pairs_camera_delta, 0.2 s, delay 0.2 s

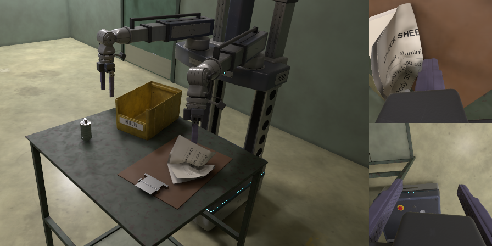R -349 -147 1476, -9 88 47, -59 -43 68, 80. L 30 88 1075, -6 99 12, -8 -12 99, 0. Camera 623, 9 -88 -47

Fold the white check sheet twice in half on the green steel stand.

R: position x=+0 y=+0 z=+0 | L: position x=-10 y=+17 z=-24 rotation rx=+3.7 ry=-8.0 rz=-3.9
